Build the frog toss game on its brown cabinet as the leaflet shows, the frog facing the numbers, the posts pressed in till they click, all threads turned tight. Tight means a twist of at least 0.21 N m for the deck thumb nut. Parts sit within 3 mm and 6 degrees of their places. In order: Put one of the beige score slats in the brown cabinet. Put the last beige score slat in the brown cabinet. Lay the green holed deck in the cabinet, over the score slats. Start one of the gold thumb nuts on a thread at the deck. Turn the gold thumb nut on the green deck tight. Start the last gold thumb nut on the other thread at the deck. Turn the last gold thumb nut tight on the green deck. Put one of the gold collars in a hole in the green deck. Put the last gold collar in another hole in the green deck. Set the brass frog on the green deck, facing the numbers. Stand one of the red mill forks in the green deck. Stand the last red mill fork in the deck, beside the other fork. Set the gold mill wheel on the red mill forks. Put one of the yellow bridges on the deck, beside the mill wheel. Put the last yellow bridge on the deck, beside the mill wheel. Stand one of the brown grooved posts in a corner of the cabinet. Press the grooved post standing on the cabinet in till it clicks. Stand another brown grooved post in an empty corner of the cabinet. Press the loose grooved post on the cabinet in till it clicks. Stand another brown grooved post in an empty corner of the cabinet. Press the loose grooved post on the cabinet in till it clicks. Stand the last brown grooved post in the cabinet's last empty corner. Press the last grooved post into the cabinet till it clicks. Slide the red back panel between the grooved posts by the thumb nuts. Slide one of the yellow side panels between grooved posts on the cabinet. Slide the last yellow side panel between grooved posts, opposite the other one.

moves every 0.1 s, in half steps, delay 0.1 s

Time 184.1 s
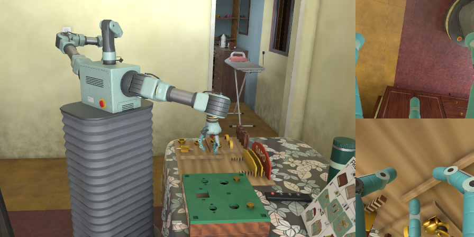C518 R543663634499600500453500588058t500463646i533518647m468519647e539587563 L382601786500600500573500432142t500582647i571459647m429459647e326538743

R470512663502454499500
R470514660500454500500
R470514660500454500500
R470518658500456500500e508522669
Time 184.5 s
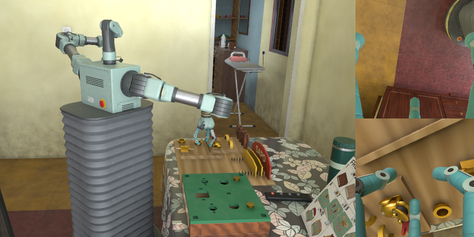C518 R537666665500600499430500571058t500463646i533518647m468519647e548596596 L382601786500600500573500432142t500582647i571459647m429459647e326538743

R472520653502458499500e496518660
R476526635502462499500e487512644
R480528606502470499500e481520610
R487530570502480499500e482520573
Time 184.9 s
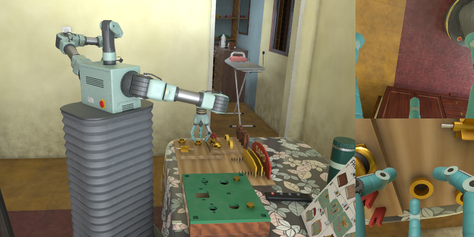C518 R533670686500600499417500555058t500463646i533518647m468519647e547598616 L382601787500600500573500432142t500582647i571459647m429459647e326539743

R492520535e489514540
R497508513503496500500
hold
R500498497
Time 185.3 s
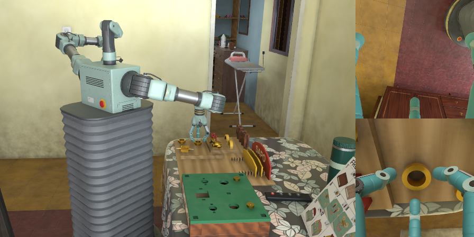C518 R532673693500600500413500549058t500463646i533518647m468519647e545600625 L382601786500600500573500432142t500582647i571459647m429459647e326539743

hold
hold
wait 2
R501498494
hold
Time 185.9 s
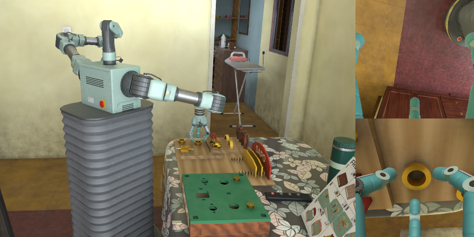C518 R532673693500600500413500549058t500463646i533518647m468519647e545600625 L382601786500600500573500432142t500582647i571459647m429459647e326539743

R502498496
hold
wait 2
R496508498500498500500
R492518496
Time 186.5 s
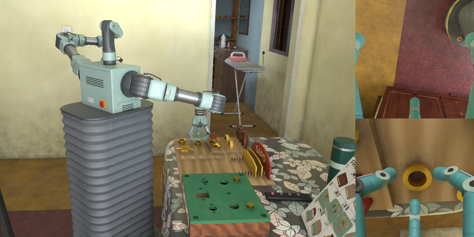C518 R532673693500600500413500550058t500463646i533518647m468519647e545600625 L382601786500600500573500432142t500582647i571459647m429459647e326539743

R492526496499498498500
R495524497
R499516498
hold
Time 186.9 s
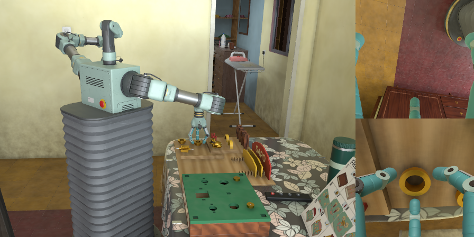C518 R531677693500600500413500549058t500463646i533518647m468519647e544602625 L382601786500600500573500432142t500582647i571459647m429459647e326539743

hold
hold
hold
Rt500508501i492496500m507496500
Rt500511501i489494500m510494500
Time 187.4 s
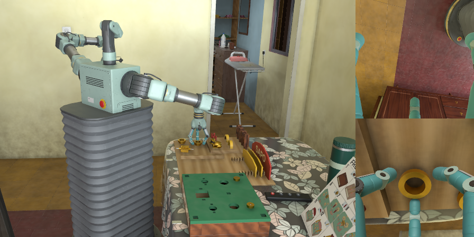C518 R531678693500600500413501549058t500463646i532518647m468519647e544603626 L382601786500600500573500432142t500582647i571459647m429459647e326539743

Rt500512500i489494500m511494500
Rt500503499i496498499m503498499
Rt500506497i492495496m508495496
Rt500511495i485492493m514492493
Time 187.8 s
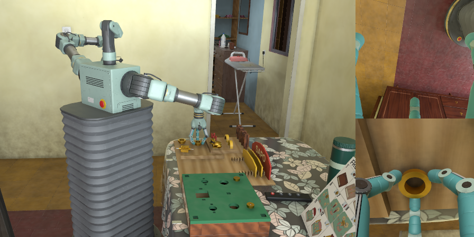C518 R531678693500600500413501549043t500471647i526515648m474515647e544603626 L382601786500600500573500432142t500582647i571459647m429459647e326539743

Rt500514495i483490492m517490493
Rt500513495m516491493
R499484496
R500464490
R504442466
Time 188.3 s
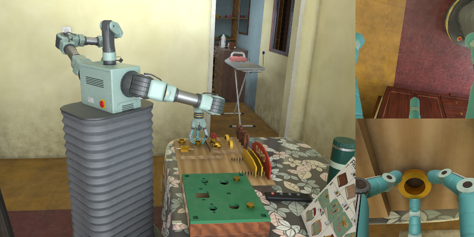C518 R531678693500600500413501549041t500472646i525514646m475514646e544603626 L382601786500600500573500432142t500582647i571459647m429459647e326539743

R509432426500498500500
R514436383
R517448350
R518460334
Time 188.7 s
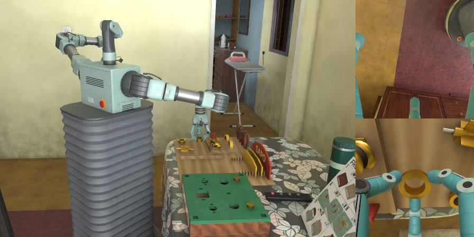C518 R533668681501600500412501548041t500472646i525514646m475515646e547597616 L382601787500600500573500432142t500582647i571459647m429459647e326539743

R517470327500498500500
R519478326
R519482326
R519482326498498501500
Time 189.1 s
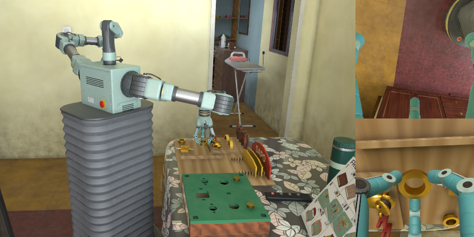C518 R537663649501600500412501547041t500472646i525514646m475515646e546590581 L382601786500600500573500432142t500582647i571459647m429459647e326539743

R519482326
R519482326498498501500
R519482326
R519482326500498500500
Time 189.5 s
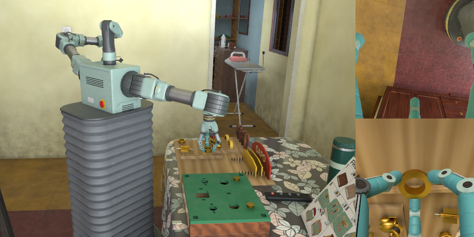C518 R540660624501600500411500546041t500472646i525514646m475515646e538584559 L382601786500600500573500432142t500582647i571459647m429459647e326539743

R517482327
R517482327500498500500e385448390
R519482326
R519484326498498501500
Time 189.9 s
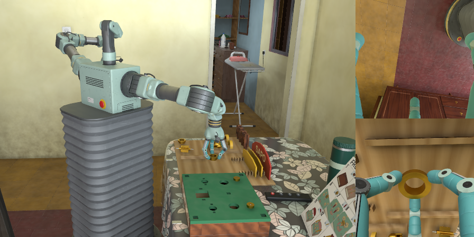C518 R543658596500600500411500545041t500472646i525514646m475515646e520574537 L382601786500600500573500432142t500582647i571459647m429459647e327538743

R519486326
R518490328497498500500e405462449
R518494334499498498500e420474462
R514502355e435486470
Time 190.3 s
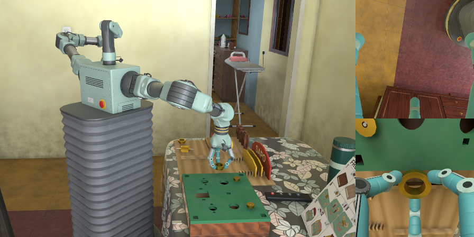C518 R547656567500600500410500545041t500472646i525514646m475515646e502567525 L382601786500600500573500432142t500582647i571459647m429459647e327538743

R510512384
R505516424
R503512459
hold
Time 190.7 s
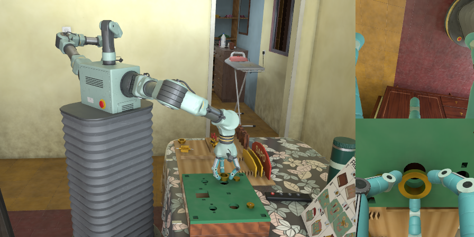C518 R549659548500600500410500544041t500472646i525514646m475515646e494566521 L382601786500600500573500432142t500582647i571459647m429459647e327538743

hold
hold
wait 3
R498496501
R497496503
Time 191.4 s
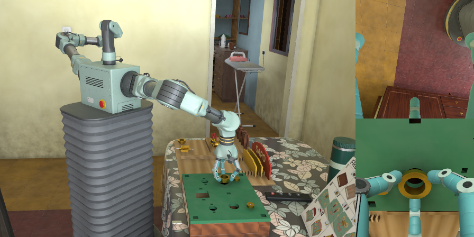C518 R549659548500600499410501544041t500472646i525514646m475515646e494566521 L382601786500600500573500432142t500582647i571459647m429459647e327538743

hold
hold
hold
R499498498
R499502498
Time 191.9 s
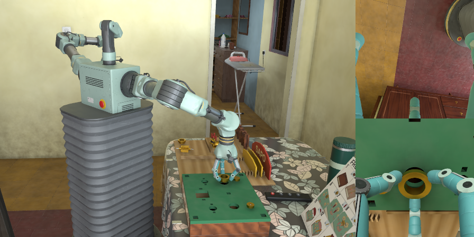C518 R549659548500600499410501544041t500472646i525514646m475515646e494565521 L382601786500600500573500432142t500582647i571459647m429459647e327538743

R499506498503500500500
R500510500
R500512500
R500512500
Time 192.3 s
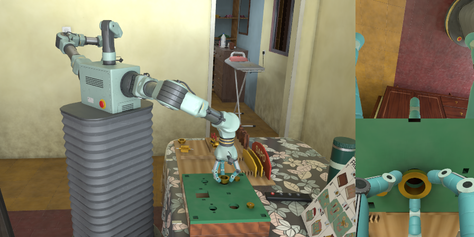C518 R549660548500600500410500544041t500472646i525514646m475515646e494566521 L382601786500600500573500432142t500582647i571459647m429459647e327538743

R497512500
R497508500
hold
hold
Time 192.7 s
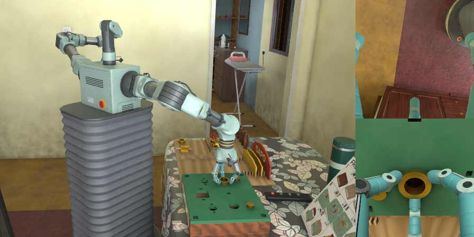C518 R549662548500600500410500544041t500472646i525514646m475515646e495567521 L382601786500600500573500432142t500582647i571459647m429459647e327538743

Rt500511496i485491493m515491494
Rt500506498i492496497m507495497
Rt500499500i500500501m500500501
R500496500t500499500i501501500m499501500
Rt500498500i503502500m498502500
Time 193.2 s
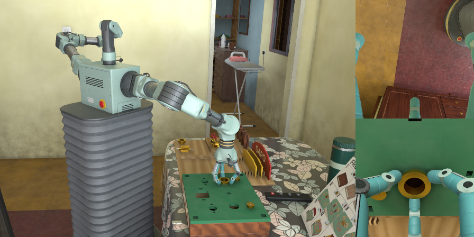C518 R549662548500600500410500544043t500470647i525514647m474515647e495567521 L382601786500600500573500432142t500582647i571459647m429459647e327538743

R499494498t500497500i503502500m497502500
R499488498t500494500i506503500m495503500
R497470500
R498452510500498500500
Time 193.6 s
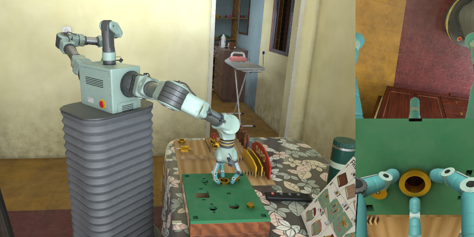C518 R549661548500600500410500544053t500466647i530517647m470517647e495567521 L382601786500600500573500432142t500582647i571459647m429459647e327538743

R493450549500494500500i501501500
R490460596500488500500
R488480638500484500500e556514524
R489496661500482500500
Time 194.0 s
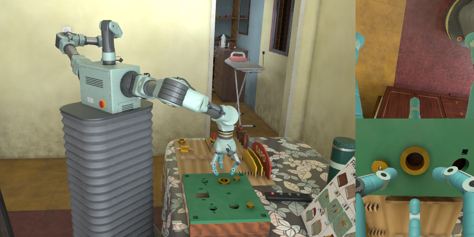C518 R548654557500600500409500540057t500464647i532518647m468518647e495564522 L382601786500600500573500432142t500582647i571459647m429459647e327538743

R489506671500480500500
R484512672500480500500
R482514672500480500500
R479514671500480500500
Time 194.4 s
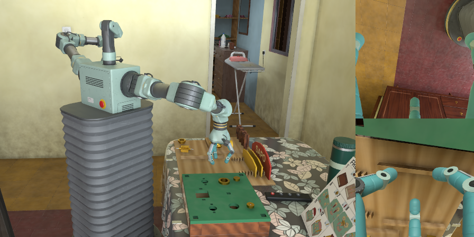C518 R546656585500600500405500530057t500464647i532518647m468518647e509569529 L382601786500600500573500432142t500582647i571459647m429459647e327538743

R476516671501480502500
R470516670501480502500
R465516670502480499500
R458516668502480499500e594562642
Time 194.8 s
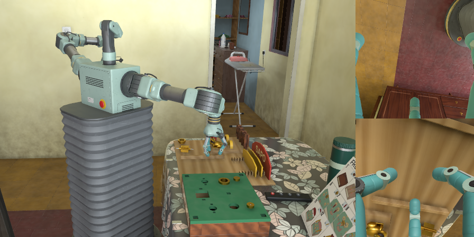C518 R542659614499600500402500519057t500464647i532518647m468518647e528578545 L382601786500600500573500432142t500582647i571459647m429459647e327538743

R451516665502480499500e584558656
R447516664500478500500
R443516662500478500500
R437514661502480499500
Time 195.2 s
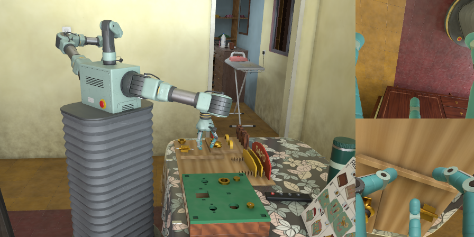C518 R534662641500600500400500507057t500464647i532518647m468518647e542588570 L382601786500600500573500432142t500582647i571459647m429459647e327538743

R430516659502480499500
R425516656502480499500
R424518654500480500500
R424520651501480502500
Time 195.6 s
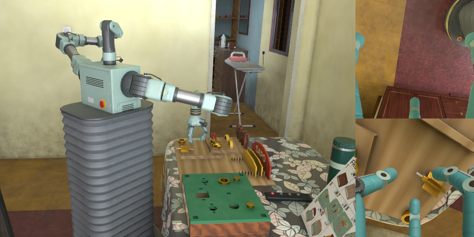C518 R523665668500600500400500495057t500464647i532518647m468518647e548596599 L382601786500600500573500432142t500582647i571459647m429459647e326538743

R426524647501480502500e470524670
R431528638503482500500e461522655
R444532609502486499500e460522622
R459534580502490499500
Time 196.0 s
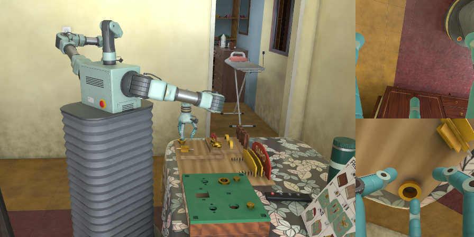C518 R511669692500600499401500484057t500464647i532518647m468518647e544601628 L382601787500600500573500432142t500582647i571459647m429459647e326538743

R477526542
hold
R497502503
hold
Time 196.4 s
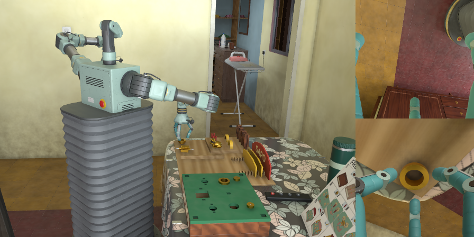C518 R507673700500600499402500481057t500464647i532518647m468519647e539604639 L382601786500600500573500432142t500582647i571459647m429459647e326538743

hold
hold
hold
hold
R502498496
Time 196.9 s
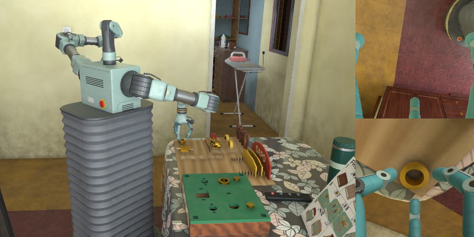C518 R506673700500600500402500481057t500464647i532518647m468519647e539604639 L382601786500600500573500432142t500582647i571459647m429459647e326538743

hold
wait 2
R502508496
R502518496
R502524496
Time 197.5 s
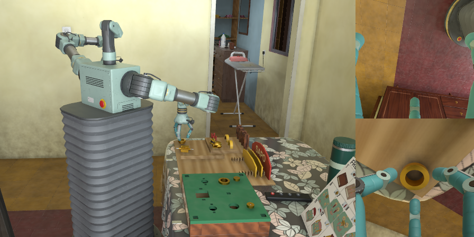C518 R507674700500600500402500481057t500464647i532518647m468519647e539604639 L382601786500600500573500432142t500582647i571459647m429459647e326538743

R502522496
R500514497500498500500
hold
R499500498
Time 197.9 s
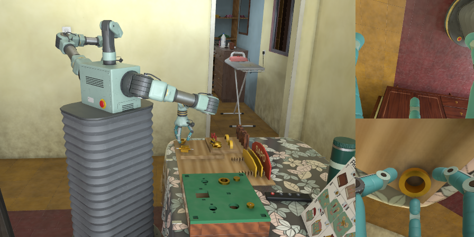C518 R507678700500600500402500481057t500464647i532518647m468519647e539607638 L382601786500600500573500432142t500582647i571459647m429459647e326538743

hold
hold
Rt500508500i492496500m507495500
Rt500512500i489494500m511494500
Rt500512500i489494500m511494500
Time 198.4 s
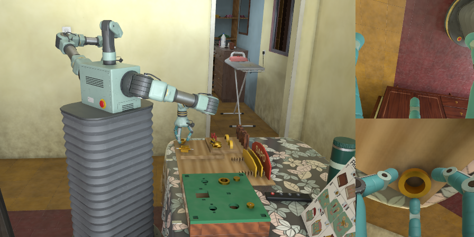C518 R507678700500600500402500480050t500467647i529517647m471517647e539607638 L382601786500600500573500432142t500582647i571459647m429459647e326538743

Rt500501499i498499499m502499499
Rt500505497i492495496m507496496
Rt500510495i486491493m513492493
Rt500513495i484490492m516491492
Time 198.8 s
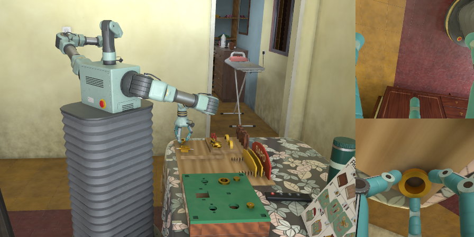C518 R507678700500600500402500480043t500471646i526515647m475515646e539607638 L382601786500600500573500432142t500582647i571459647m429459647e326538743

Rm515491494
R502486496t500512496m514492494
R502466493i485492494
R511446473
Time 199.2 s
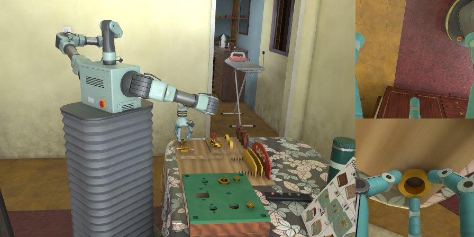C518 R507677700500600500402500480041t500471646i525514646m475514646e539607638 L382601786500600500573500432142t500582647i571459647m429459647e326538743

R526436440
R545438402
R559448375
R566460359
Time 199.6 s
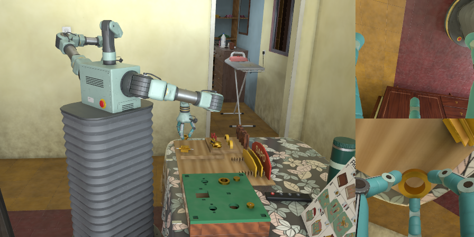C518 R512668690500600500402500480041t500471646i525514646m475514646e543601631 L382601787500600500573500432142t500582647i571459647m429459647e326538743

R568470352500498500500
R569478349
R569482349
R566484349
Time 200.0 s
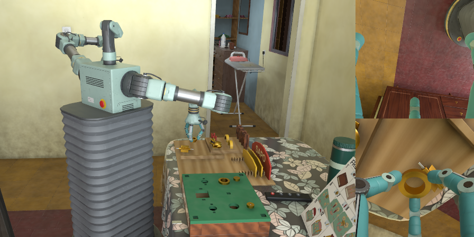C518 R524663666500600501402501480041t500471646i525514646m475514646e549595605 L382601786500600500573500432142t500582647i571459647m429459647e326538743

R563484346498498501500
R556484344
R552484342
R547484341
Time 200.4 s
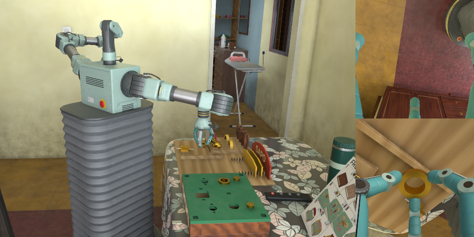C518 R534661641500600500402500479041t500471646i525514646m475514646e545589576 L382601786500600500573500432142t500582647i571459647m429459647e326539743

R543484340
R537484339499498498500m513491495
R533484337
R527484337
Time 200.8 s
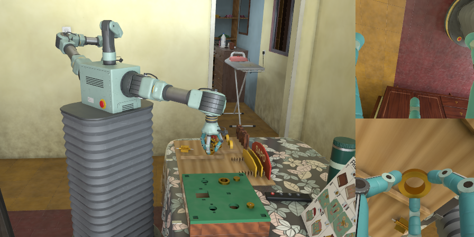C518 R542659615500600500402500478042t500471646i525514646m475514646e533581551 L382601786500600500573500432142t500582647i571459647m429459647e326538743

R525484336e393456396
R521484334
R517484337500498500500
R513484335
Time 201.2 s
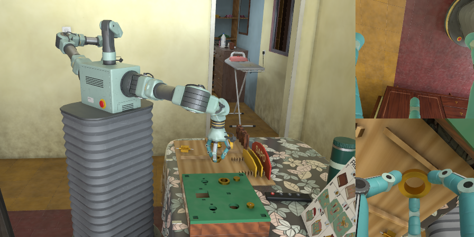C518 R546657588500600500402500478042t500471646i525515646m475514646e515573533 L382601786500600500573500432142t500582647i571459647m429459647e327538743

R511484335
R508482334e413468459
R508484334e422474468
R508484334499498498500e433484474
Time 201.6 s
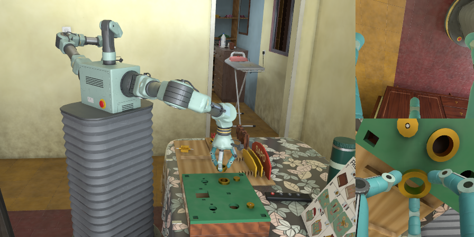C518 R549654561500600500403500477042t500471646i525515646m475514646e499566523 L382601786500600500573500432142t500582647i571459647m429459647e327538743

R508484334e445490480
R509486336
R508490334500498500500
R509498339i486490494m515492494
